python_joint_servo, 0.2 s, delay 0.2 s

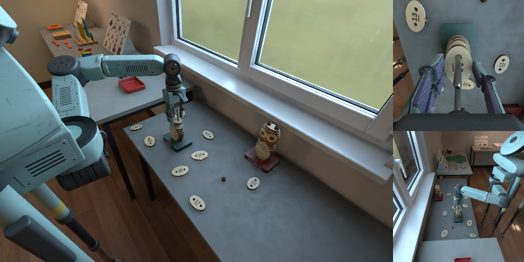R joints -74 106 84 114 73 89 59, 650 116 154, -1 0 -100, 99 -16 -1, 47. Torso joints 607. Base. Camera 186 -438 697, 55 51 -66, 68 -73 1
arm.servo_j([-1.295, 1.848, 1.472, 1.983, 1.271, 1.550, 1.037])
arm.gripper.move(0.047)
torso.move(0.607)
base.move(0.000, 0.000, 0.000)

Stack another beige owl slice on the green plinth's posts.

arm.servo_j([-1.297, 1.821, 1.510, 2.004, 1.315, 1.515, 1.027])
arm.gripper.move(0.057)
